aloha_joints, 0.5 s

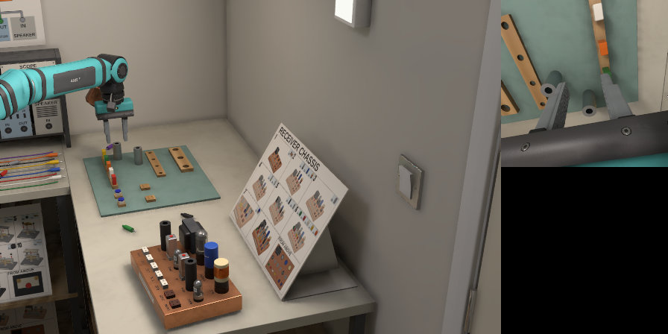R joints 22 11 86 0 83 -47, 718 -266 115, 0 -1 -100, -43 90 -1, 42. Base. Camera -1236 -869 948, 90 8 -42, 9 -100 0
[0.382, 0.189, 1.507, -0.007, 1.441, -0.822, 0.38, 0.000, 0.000, 0.000]

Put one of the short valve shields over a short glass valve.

[0.319, 0.292, 1.409, -0.001, 1.435, -0.752, 0.38, 0.000, 0.000, 0.000]
